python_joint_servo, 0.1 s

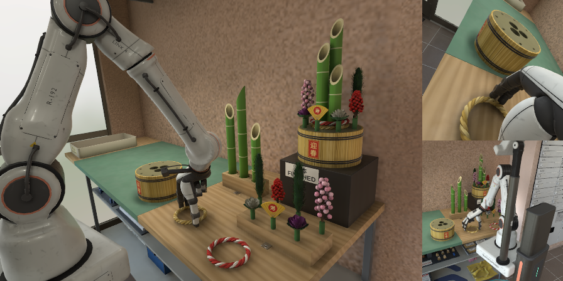R joints 21 18 130 46 51 -144, 481 -16 23, 0 1 -100, 50 87 0, 112, tips 22 2 177, 33 136 179, 9 135 178, -14 59 81, -31 58 73. Torso joints 496. Base. Camera -79 -586 461, 76 61 -23, 61 -79 -7
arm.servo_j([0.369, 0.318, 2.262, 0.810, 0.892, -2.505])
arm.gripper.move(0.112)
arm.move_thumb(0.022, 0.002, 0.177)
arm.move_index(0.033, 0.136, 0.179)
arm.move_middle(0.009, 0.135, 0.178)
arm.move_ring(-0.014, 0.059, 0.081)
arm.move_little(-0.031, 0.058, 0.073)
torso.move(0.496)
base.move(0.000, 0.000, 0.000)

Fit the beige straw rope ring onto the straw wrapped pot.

arm.servo_j([0.365, 0.251, 2.260, 0.739, 0.932, -2.430])
arm.gripper.move(0.097)
arm.move_thumb(0.021, 0.007, 0.177)
arm.move_middle(0.009, 0.131, 0.178)
arm.move_ring(-0.015, 0.060, 0.079)
arm.move_little(-0.030, 0.058, 0.073)
